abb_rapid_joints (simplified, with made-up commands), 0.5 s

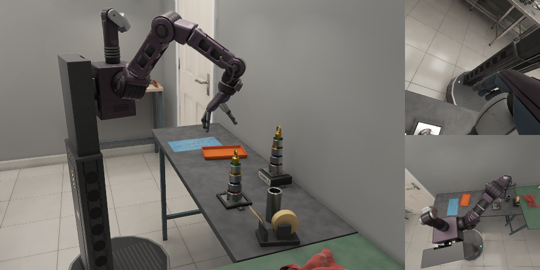R joints -13 145 -45 89 158 -77 170, 261 -515 1111, 24 -14 -96, -82 50 -28, 81, tips 13 -10 103, 18 89 104, 3 89 105, -11 90 103, -23 86 87. Torso joints 690. Base. Camera -346 -1451 1478, 47 82 -34, 87 -49 1
MoveAbsJ [-12.8,144.5,-44.7,89.5,158.5,-77.3,169.5], v10, fine, tool0;
g_MoveTo 80.6;
Set_thumb [13.0,-10.3,103.3];
Set_index [18.1,88.6,104.4];
Set_middle [3.5,89.3,105.1];
Set_ring [-10.9,89.7,102.5];
Set_little [-23.2,86.0,86.8];
Set_torso [690.4];
Set_base [0.0,0.0,0.0];

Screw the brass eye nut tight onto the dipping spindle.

Stop;
